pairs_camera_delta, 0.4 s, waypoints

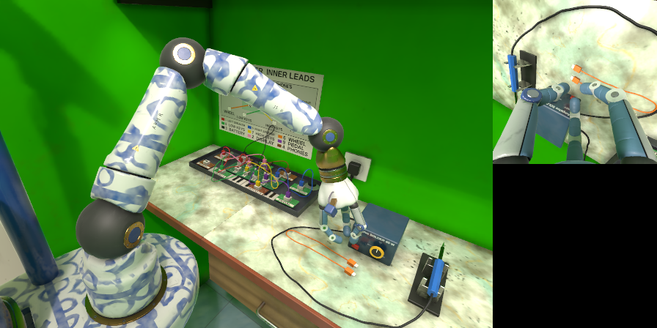R 237 170 657, 26 93 25, -54 -7 84, 20, tips 0 -18 147, 15 9 146, -15 9 146. Base. Camera 1427, 3 -88 -47

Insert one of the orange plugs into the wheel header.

position x=+2 y=+29 z=+9 rotation rx=-6.5 ry=-6.4 rz=-1.6 grip=+1 thumb thumb_x=+0 thumb_y=+0 thumb_z=+0 index index_x=+0 index_y=+0 index_z=+0 middle middle_x=+0 middle_y=+0 middle_z=+0
